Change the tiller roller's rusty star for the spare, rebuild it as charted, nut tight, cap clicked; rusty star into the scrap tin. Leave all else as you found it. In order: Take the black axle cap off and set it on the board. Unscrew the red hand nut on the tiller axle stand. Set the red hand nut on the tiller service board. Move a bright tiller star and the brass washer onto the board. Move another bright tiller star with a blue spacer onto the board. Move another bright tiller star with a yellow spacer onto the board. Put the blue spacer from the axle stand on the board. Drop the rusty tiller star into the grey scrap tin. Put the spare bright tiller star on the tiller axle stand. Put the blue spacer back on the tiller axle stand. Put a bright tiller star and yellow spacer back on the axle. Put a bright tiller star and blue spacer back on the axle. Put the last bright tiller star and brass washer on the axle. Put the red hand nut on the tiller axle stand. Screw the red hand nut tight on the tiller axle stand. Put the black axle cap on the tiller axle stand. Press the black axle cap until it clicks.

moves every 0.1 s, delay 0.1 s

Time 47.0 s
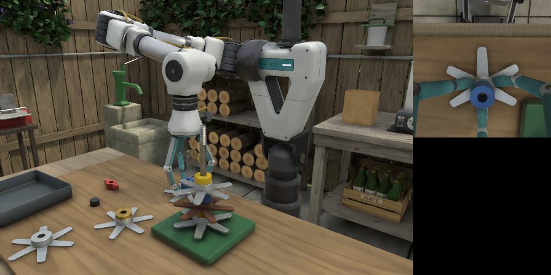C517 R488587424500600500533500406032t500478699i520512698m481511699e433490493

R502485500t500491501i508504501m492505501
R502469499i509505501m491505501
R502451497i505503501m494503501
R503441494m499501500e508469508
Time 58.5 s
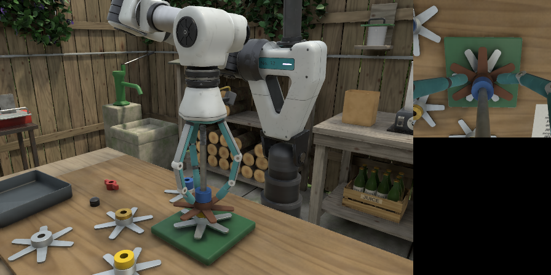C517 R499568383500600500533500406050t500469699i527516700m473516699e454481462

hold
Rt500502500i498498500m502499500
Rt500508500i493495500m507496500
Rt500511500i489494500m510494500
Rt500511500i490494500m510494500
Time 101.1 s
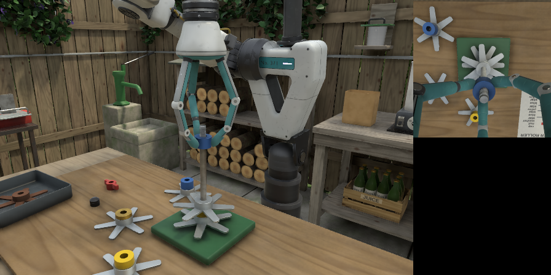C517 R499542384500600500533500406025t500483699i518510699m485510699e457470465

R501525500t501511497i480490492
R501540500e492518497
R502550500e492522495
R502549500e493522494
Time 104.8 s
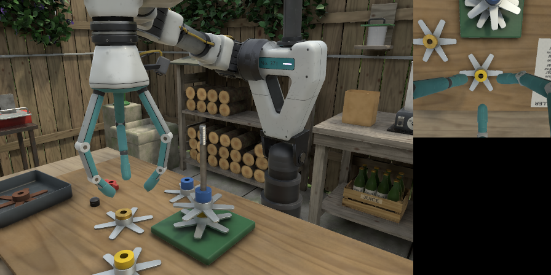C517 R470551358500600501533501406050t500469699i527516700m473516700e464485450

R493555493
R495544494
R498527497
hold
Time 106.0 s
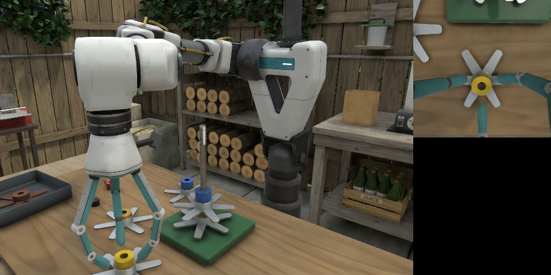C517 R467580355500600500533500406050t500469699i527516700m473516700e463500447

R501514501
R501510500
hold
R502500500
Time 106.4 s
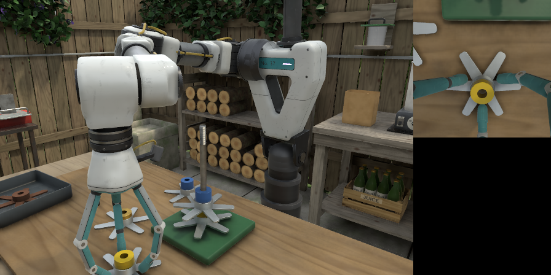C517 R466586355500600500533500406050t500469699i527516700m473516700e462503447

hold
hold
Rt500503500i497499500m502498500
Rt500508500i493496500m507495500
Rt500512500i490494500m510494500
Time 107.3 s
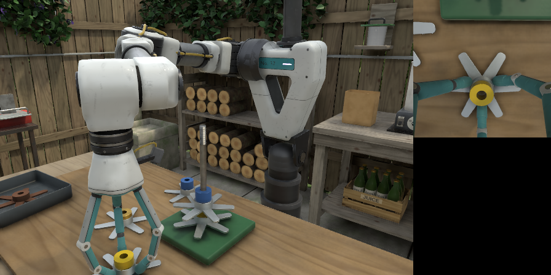C517 R467587355500600500533500406034t500477699i521512699m480512699e462503447

R501483501e503490499
R502468501
R504450502t500513496i480488493m519489493
R507439504t500516495i477487491m522487491
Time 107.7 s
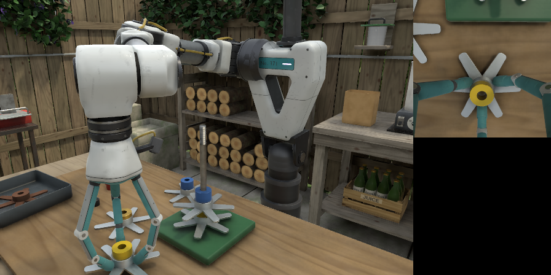C517 R466582355500600500533500406033t500478698i521512699m479512699e462500447

R509434507t500518494i475485490m525486490e505467505
R511433509t500519494i473484489m526485489
R512433510
R513434510e509470506
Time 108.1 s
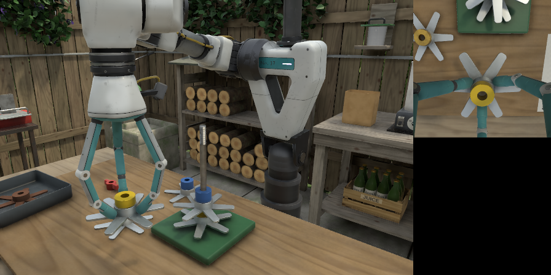C517 R469557358500600500533500406033t500479698i521512699m480512699e463488450

R517436513e510467507
R522440518
R532452527
R540466535
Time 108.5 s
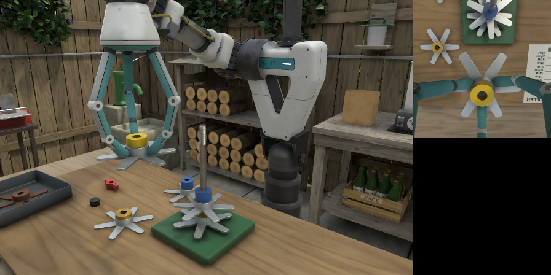C517 R474538362500600500533500406033t500479698i520512699m479512699e465476453

R546482540e488480525
R548493542e489482524
R545500538e491487520
R537502532e494491514
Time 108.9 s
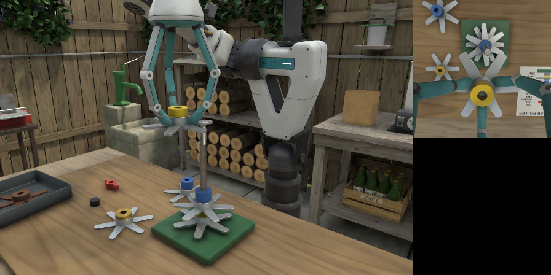C517 R489529375499600499533500406033t500479698i520512699m479512699e462468462

R523501519
R512500509
hold
hold
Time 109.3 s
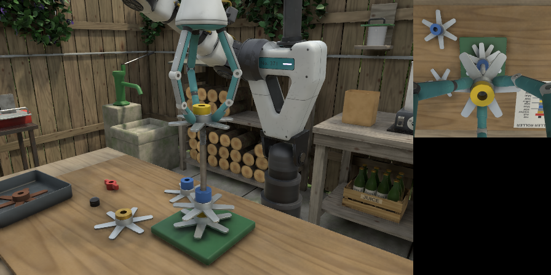C517 R499530383500600500533500406033t500479698i520512699m479512699e460465466

hold
R502499500
R502500500
R502502500
R502503500
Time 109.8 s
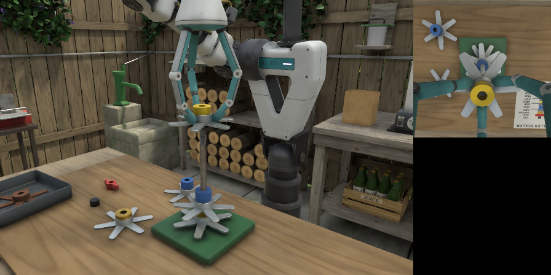C517 R499530383500600500533500406033t500479698i520512699m479512699e460465466

R502504501
R502505501
R502506500
R502506500
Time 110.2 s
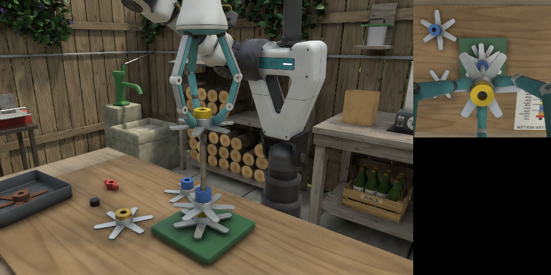C517 R499532384500600500533500406033t500479698i520512699m479512699e460466466

R502505500
R502505500
R501505500
R501505500
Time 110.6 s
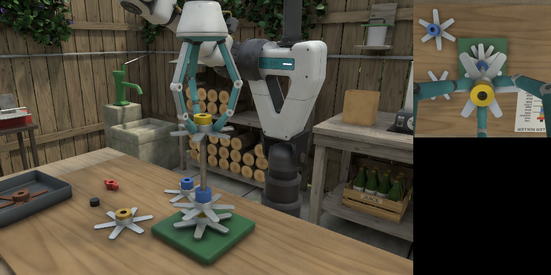C517 R499535383500600500533500406033t500479698i520512699m479512699e459467466

R501505500
R502505500
R502505500
R502505500
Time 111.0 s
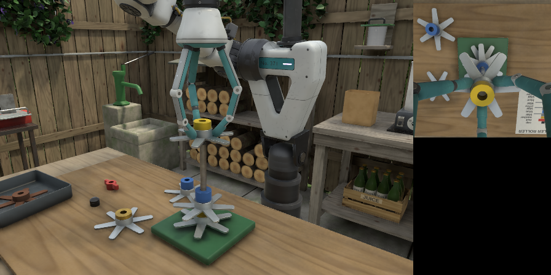C517 R499537383500600500533500406033t500479698i520512699m479512699e458468465

R501505500
R501505500
R501506500
R502505500
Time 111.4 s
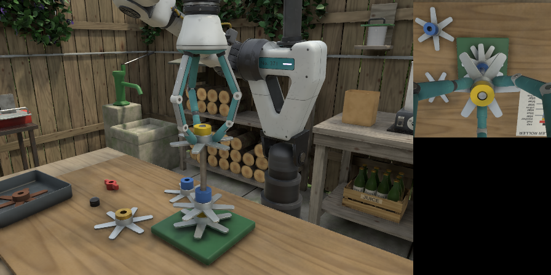C517 R499539383500600500533500406033t500479698i521512699m480512699e458469465

hold
R501498500
R501495500
hold
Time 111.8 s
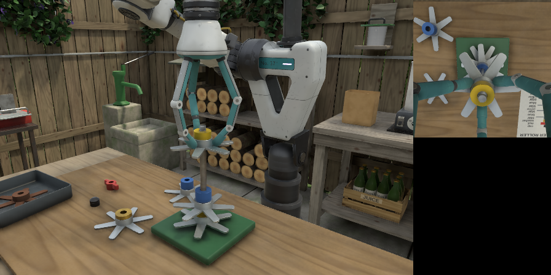C517 R499541383500600500533500406033t500479698i521512699m480512699e457470465

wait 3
R502498500
hold
R502498501
hold
R502499501
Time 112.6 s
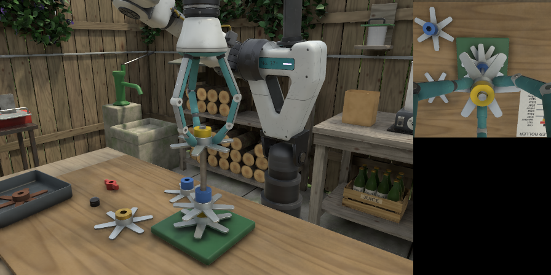C517 R499540383500600500533500406033t500479698i521513699m480512699e457470465

R502501500
R502502500
hold
hold
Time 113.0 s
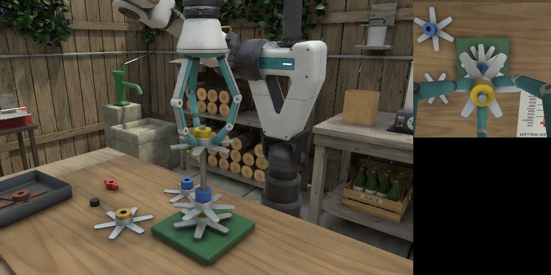C517 R499541384500600500533500406033t500479698i521513699m480512699e457470465

hold
R502509500
R502521500
R501535500
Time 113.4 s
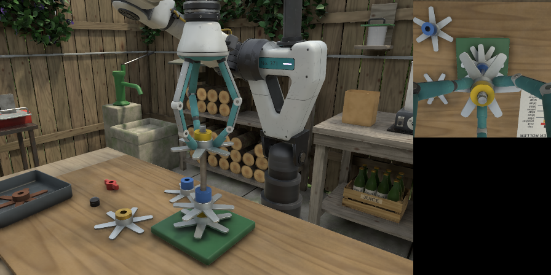C517 R499543384500600500533500406033t500479698i521513699m480512699e457471465

R501541500e493519495
R502539500e494517496
R502533501
R502523500
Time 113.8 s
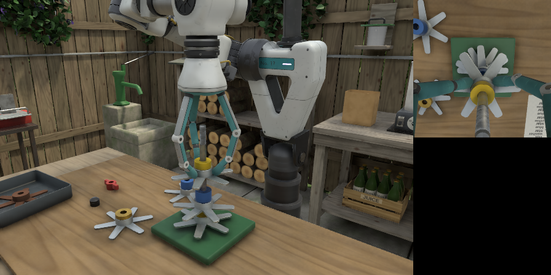C517 R499557383500600500533500406033t500479698i521513699m480512699e455477463

R501515500
R502506500
hold
R502499501
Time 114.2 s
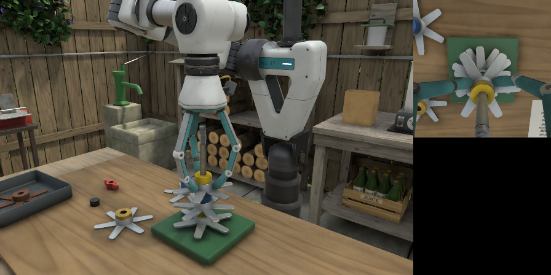C517 R499563383500600500533500406033t500479698i521513699m480512699e454480463

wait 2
R501500500t500516495i476486490m523487491
Rt500505499i488492496m512493496
Rt500494501i502500499m498501499
Rt500490501i507503500m493504500
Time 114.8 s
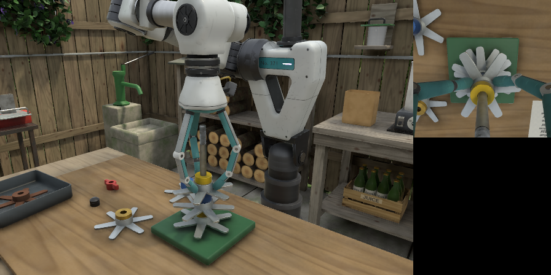C517 R499563384500600500533500406033t500479698i521513699m479512699e454480463

Rt500490502i508504501m492505501
R502496500t500494501i506503501m494504501
R502483500t500499500i501501500m499501500
R502467500
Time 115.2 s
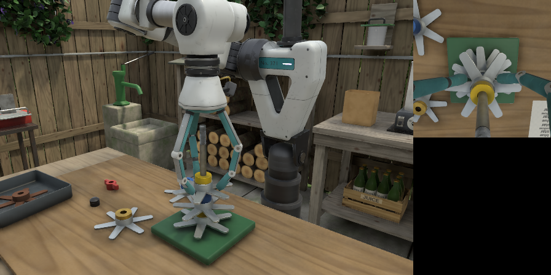C517 R499563384500600500533500406050t500468700i527515700m473515699e454480463

R502450500e507478506
R502439500e510473507
R502435501e512471507
R501438504
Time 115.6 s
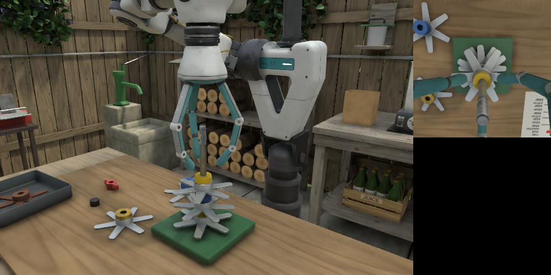C517 R499548383500600500533500406050t500469699i527516699m473516699e456473465

R498451513
R495466525
R490483542
R486496555e472496546
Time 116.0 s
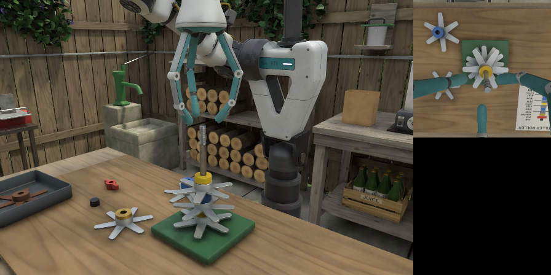C517 R498530388500600500533500406050t500469699i527516699m473516699e457465469

R485509561e469501552
R486519560e470507551
R489535550e472517541
R492547539e476522530
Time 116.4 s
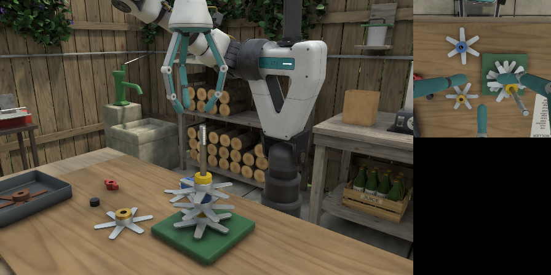C517 R493531408500600499533499406050t500469699i527516699m473516699e447465487

R495558527e480526518
R498562518
R499565513
R499564511
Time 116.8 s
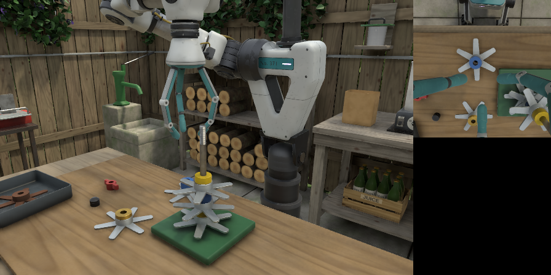C517 R490548419500600500533500406050t500469699i527516699m473516699e439473495

R499557511
R500547509e490525503
R501528506e494515503
R501512502e497506503
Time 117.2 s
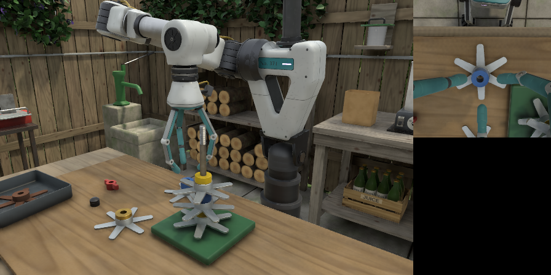C517 R489572423500600500533500406050t500469699i527516699m473516699e435484495

R501502501
hold
hold
R501506499
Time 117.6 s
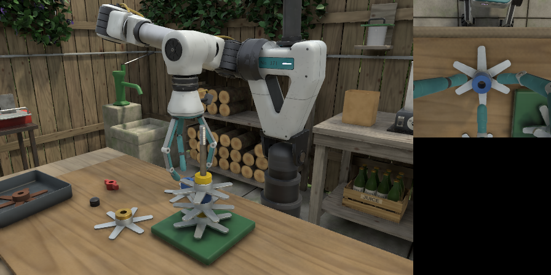C517 R489575424500600500533500406050t500468699i527516699m473516699e434486495

R501514499
R501519500
R501520500
R501519500
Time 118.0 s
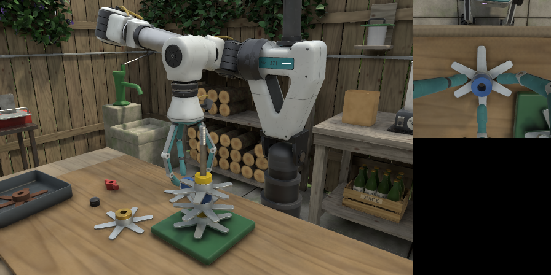C517 R488580424500600500533500406050t500469699i527516699m473516699e434488494

R502518500
R502512500
hold
hold
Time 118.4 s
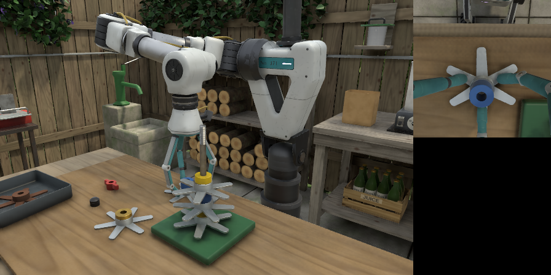C517 R488586424500600500533500406050t500468699i527516699m473516699e433492493

R501500500
hold
Rt500502500i498499500m502499500
Rt500508500i493496500m507496500
Rt500511500i490494500m510494500
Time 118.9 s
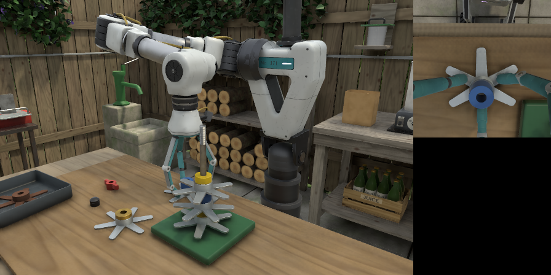C517 R488586424500600500533500406048t500470699i526515699m474515699e433492493

Rt500510500i491495500m509495500
Rt500505499i494497499m506497499
Rt500511496i486492495m515491495
Rt500519493i476486490m524485490
Rt500520493i476485489m525485489
R502497500
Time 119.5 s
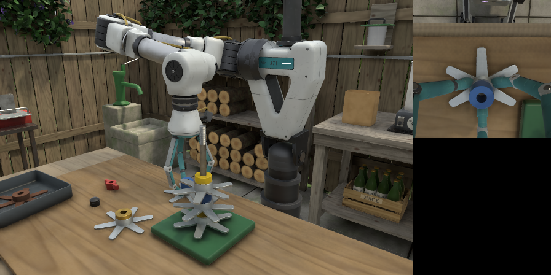C517 R488586424500600500533500406029t500479698i518511698m482511699e433492493

R502485500t500518494
R501468499e503481507
R502450497e505472509
R503438494e508468507
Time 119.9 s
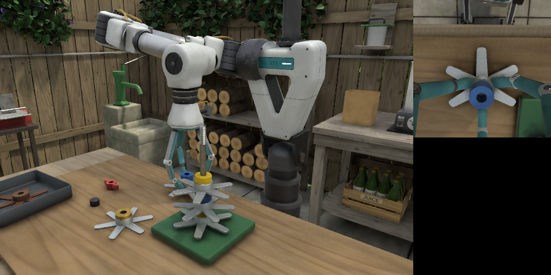C517 R488580424500600500533500406028t500479698i518511698m482511698e433490494

R504434491e510467505
R504433489e512468502
R505433488e514469499
R506434487e514471498
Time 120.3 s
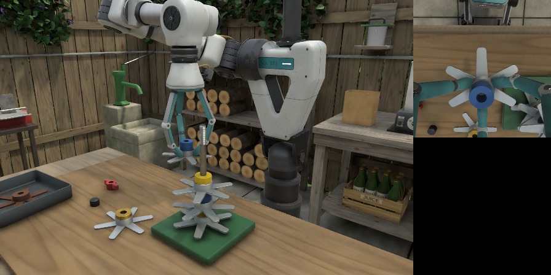C517 R489557421500600500533500406028t500479698i518511698m482511698e437478495

R507436482e516473492
R508440475e519475485
R512452462e522481472
R514466450e526487460
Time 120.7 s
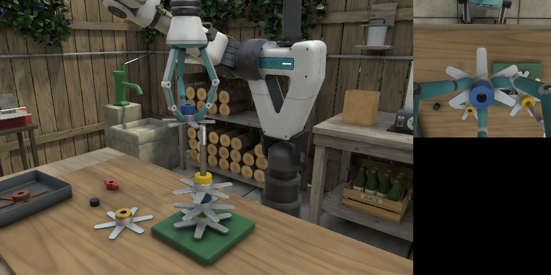C517 R491538415500600500533500406028t500479698i518511698m482511698e443467492

R517482442
R517493439
R516500445
R513502454
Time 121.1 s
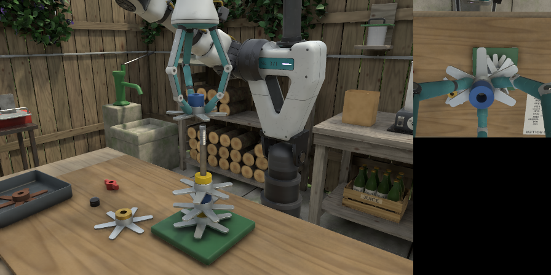C517 R496529393500600501533501406028t500479698i518511698m482511698e453464476

R509500472
hold
hold
Ri477485490m523484490
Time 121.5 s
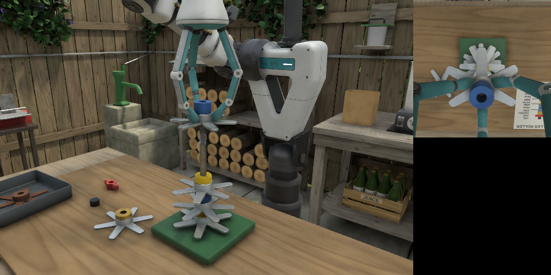C517 R499530383500600501533501406028t500479698i518511698m482511698e460466465

hold
R502499500
R502500500
R502501500
R502502500e500500500
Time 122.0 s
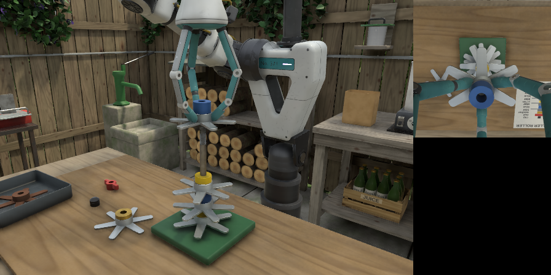C517 R499530383500600500533500406028t500479698i518510698m482510698e459466466

R502504500m524486490
R503505500
R503505500
R502505500
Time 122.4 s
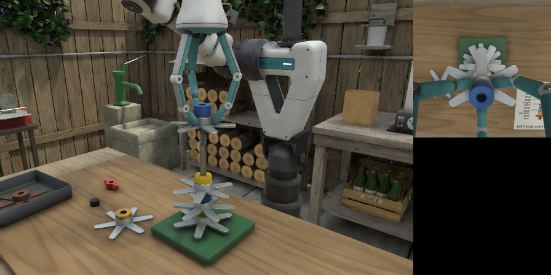C517 R499532383500600500533500406028t500479698i518510698m482510698e459466466

R502505500
R501505500
R501505500
R501505500
